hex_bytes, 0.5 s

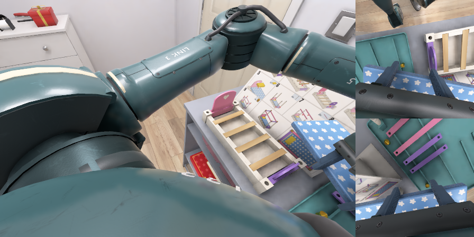R 486 321 95, 2 100 0, 2 0 -100, 70. L 336 322 91, -1 100 0, -2 0 100, 71. Base. Head 46 49. Camera 495, 0 75 66, 100 0 0

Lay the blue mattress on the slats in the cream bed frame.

8008008008008008005DA8008008008008008005B18008268C7800800
